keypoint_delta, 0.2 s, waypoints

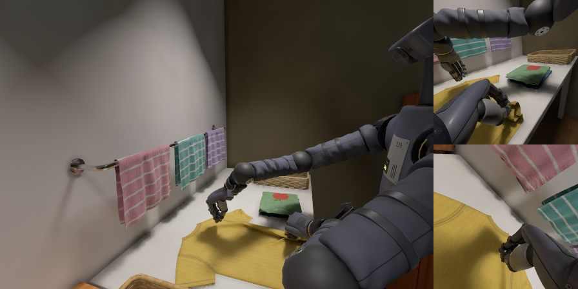R -5 421 763, 6 99 15, -92 -1 40, 0, tips 14 41 122, 22 50 126, 4 49 125, -12 51 122, -28 53 109. L 283 443 701, 22 79 57, 62 33 -71, 0, tips 16 -45 122, 18 -58 126, 4 -56 125, -12 -51 121, -28 -53 109. Base. Camera 492, 0 18 98, 100 3 0

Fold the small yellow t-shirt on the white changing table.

R506496517498501496496502492t501499501i500502500m500503500r500502500l500502500 L504496510495507490496508490t503477488i501520492m500508496r500500500l500500500
